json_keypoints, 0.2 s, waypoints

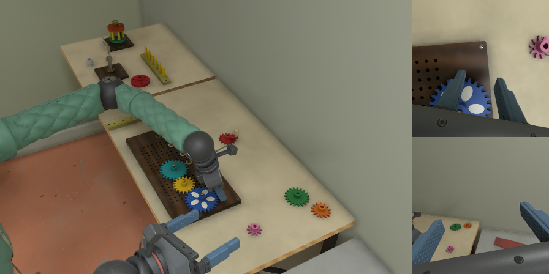R 651 -361 424, 93 37 -7, 37 -90 24, 110. L 813 29 72, 33 -4 -94, -13 -99 0, 42. Base. Camera 475 -868 1121, 23 72 -65, 95 -30 1
{"right": {"points": [539.9, -404.6, 432.8, 627.1, -302.5, 408.2, 675.4, -418.9, 440.1]}, "left": {"points": [773.7, 34.7, 185.6, 809.4, -1.5, 72.4, 817.5, 60.3, 72.4]}, "base": [0.0, 0.0, 0.000]}

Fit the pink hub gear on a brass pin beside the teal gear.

{"right": {"points": [539.7, -404.3, 432.9, 626.8, -302.2, 408.3, 675.3, -418.5, 440.3]}, "left": {"points": [801.9, -11.5, 180.8, 835.8, -50.0, 67.9, 848.3, 11.1, 68.1]}}
